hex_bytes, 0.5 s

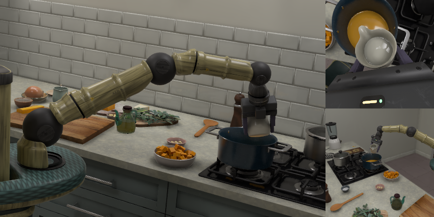R 369 505 1751, 18 92 36, 98 -18 -2, 77. Camera 1595, 2 25 97, 100 -9 0

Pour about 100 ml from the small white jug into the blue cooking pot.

7E582F80A7F47DA7EA643
